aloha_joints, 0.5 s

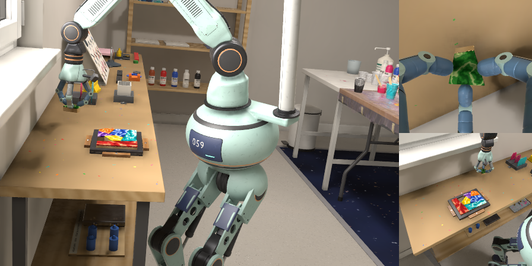R joints 46 31 102 11 41 -36, 330 -360 58, 0 0 -100, 96 -29 0, 30, tips 0 -24 133, 20 12 133, -19 11 133. Torso joints 233. Base. Camera 1357 1045 499, -74 -61 -28, -65 75 10
[0.795, 0.539, 1.782, 0.186, 0.707, -0.634, 0.21, 0.000, -0.024, 0.133, 0.020, 0.012, 0.133, -0.019, 0.011, 0.133, 0.233, 0.000, 0.000, 0.000]

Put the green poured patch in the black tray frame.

[0.622, 0.418, 1.924, 0.177, 0.665, -1.394, 0.11, 0.000, -0.021, 0.132, 0.016, 0.010, 0.131, -0.016, 0.009, 0.131, 0.233, 0.000, 0.000, 0.000]
